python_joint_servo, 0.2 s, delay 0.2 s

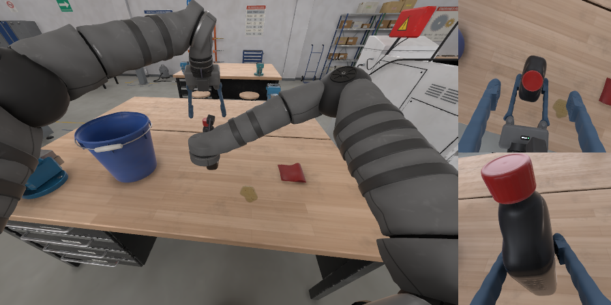R joints 113 15 -120 108 -161 90 -92, 653 -49 196, 83 -11 -54, -13 -99 0, 57. L joints 117 1 -97 57 -110 106 14, 645 -49 349, 29 -4 -96, -13 -99 0, 105. Camera 105 -18 580, 77 -16 -62, -20 -98 0
right.servo_j([1.968, 0.268, -2.097, 1.883, -2.807, 1.567, -1.607])
right.gripper.move(0.057)
left.servo_j([2.045, 0.018, -1.700, 0.990, -1.917, 1.857, 0.245])
left.gripper.move(0.105)

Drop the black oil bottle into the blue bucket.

right.servo_j([1.970, 0.268, -2.097, 1.885, -2.809, 1.569, -1.607])
right.gripper.move(0.047)
left.servo_j([1.899, 0.003, -1.723, 0.973, -1.959, 1.716, 0.309])
